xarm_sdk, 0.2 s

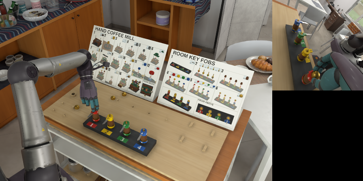R 443 204 947, 1 -1 -100, -54 -84 0, 18, tips 14 30 124, 23 62 125, 6 63 125, -10 43 56, -22 42 51. Base. Camera -104 -610 1783, 56 55 -61, 69 -72 -1
arm.set_servo_cartesian([442.8, 203.6, 946.6, 180.0, -0.9, -32.6])
arm.set_gripper_position(158)
arm.move_thumb(14.4, 29.8, 124.4)
arm.move_index(23.1, 62.1, 124.8)
arm.move_middle(6.0, 63.2, 124.6)
arm.move_ring(-9.9, 42.8, 56.0)
arm.move_little(-21.8, 42.0, 50.9)
base.move(0.0, 0.0, 0.0)

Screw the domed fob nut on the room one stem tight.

arm.set_servo_cartesian([442.4, 203.3, 945.8, 179.8, 0.0, -63.6])
arm.set_gripper_position(23)
arm.move_thumb(16.5, 46.8, 119.4)
arm.move_index(22.1, 56.1, 122.8)
arm.move_middle(6.0, 58.1, 122.6)
arm.move_ring(-10.0, 43.1, 55.8)
arm.move_little(-21.5, 42.0, 50.9)
base.move(0.0, 0.1, 0.0)
